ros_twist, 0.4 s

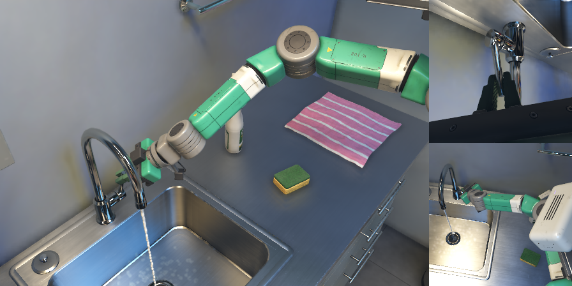R 723 254 133, 75 29 -60, -48 86 -18, 11. Base. Camera 214 860 910, 28 -70 -66, -93 -37 0

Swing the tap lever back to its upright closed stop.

twist: {linear: {x: 0.052, y: -0.019, z: 0.003}, angular: {x: 0.32, y: 0.30, z: -0.24}}
gripper: {position: 0.000}
cmd_vel: {linear: {x: 0.000, y: 0.000}, angular: {z: 0.000}}
